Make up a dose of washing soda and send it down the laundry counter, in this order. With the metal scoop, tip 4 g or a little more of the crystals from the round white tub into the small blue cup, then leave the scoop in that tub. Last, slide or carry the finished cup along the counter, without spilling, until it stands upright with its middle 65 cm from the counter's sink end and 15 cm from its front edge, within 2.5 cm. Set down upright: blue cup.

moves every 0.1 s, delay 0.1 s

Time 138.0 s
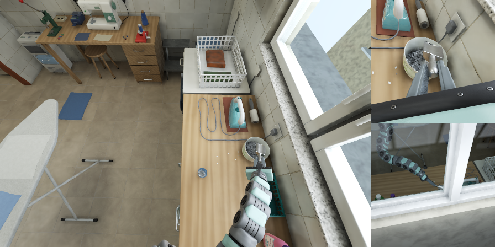C563 R603700297546558567584446489021e536657203

hold
hold
R503504503499501502500
R505509507498502505500e509499513
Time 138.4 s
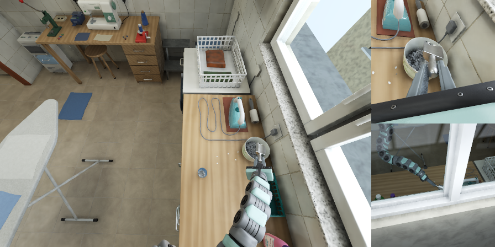C563 R603700297546558567584446489021e536657203

R507514511497503509500
R508519513496504511500
R509521514495505511500
R509519514495505510500
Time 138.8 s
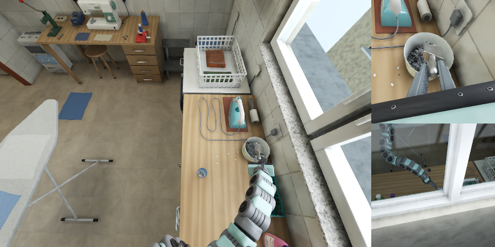C563 R605706301541566563589456488021e541657211

R506518511496503508500
R505515508497502504500
R502513507498501502500
R502511505
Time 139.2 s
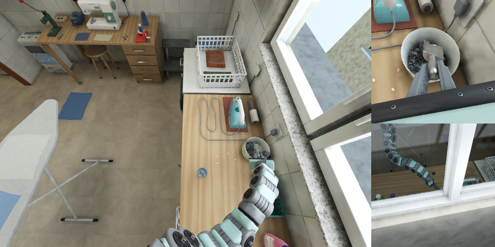C563 R608714306536574557593466486021e545657223

R503507503
R502504503
hold
hold
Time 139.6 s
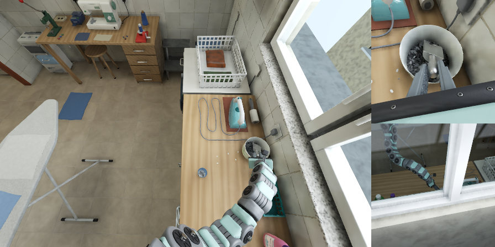C563 R609718308535575556593467486021e545659226

hold
R500500500
hold
hold
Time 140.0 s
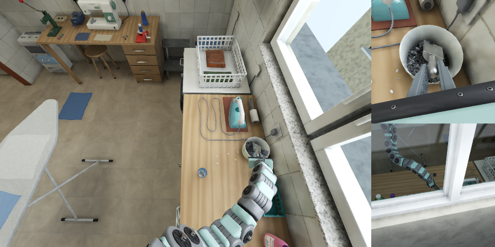C563 R609718308535575556593466486021e545659226

R500500500
hold
hold
hold
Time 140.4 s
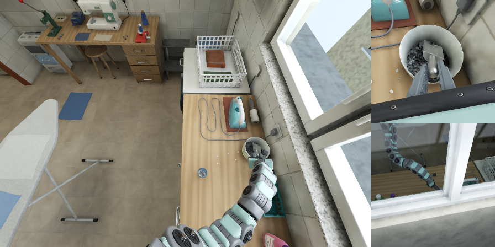C563 R609718308535575556593466486021e545659226

hold
hold
hold
hold
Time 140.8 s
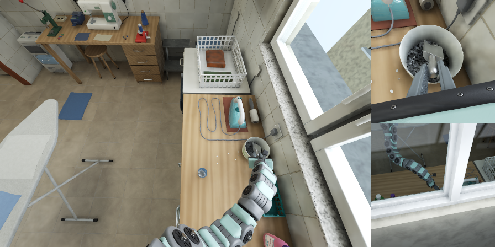C563 R609718308535575556593466486021e545659226

hold
hold
hold
hold
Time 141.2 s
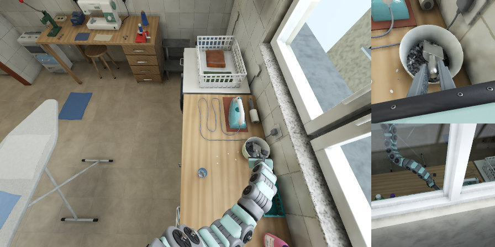C563 R609718308535575556593466486021e545659226

hold
hold
hold
hold
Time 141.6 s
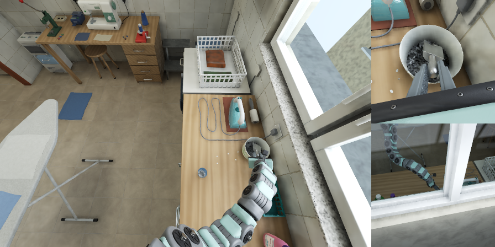C563 R609718308535575556593466486021e545659226

hold
hold
hold
hold
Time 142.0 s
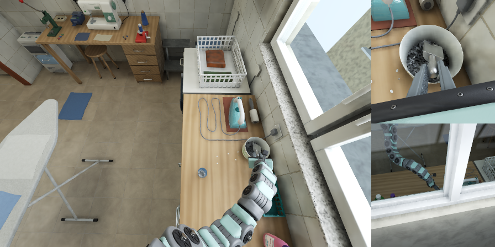C563 R609718308535575556593466486021e545659226

hold
hold
hold
hold
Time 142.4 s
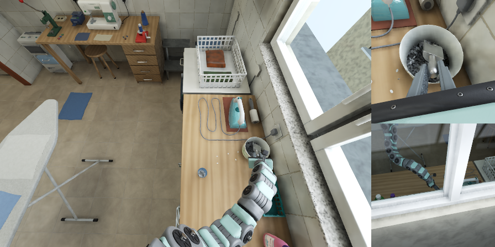C563 R609718308535575556593466486021e545659226

hold
hold
hold
hold
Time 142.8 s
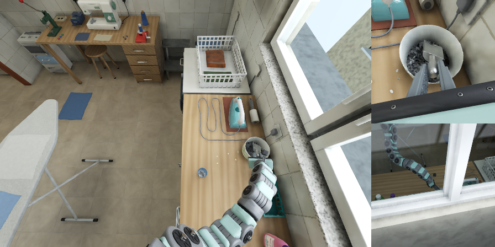C563 R609718308535575556593466486021e545659226

hold
hold
hold
hold
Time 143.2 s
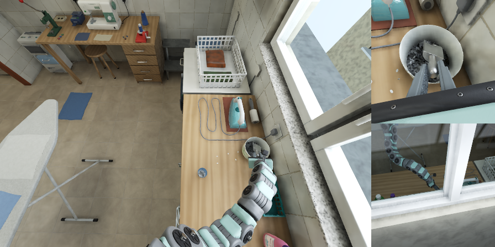C563 R609718308535575556593466486021e545659226

hold
hold
hold
hold
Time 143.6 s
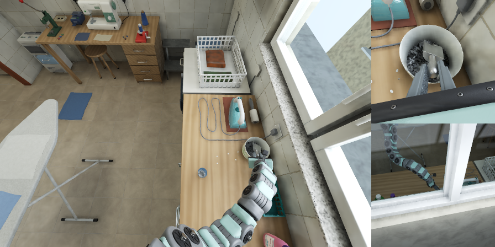C563 R609718308535575556593466486021e545659226

hold
hold
hold
hold
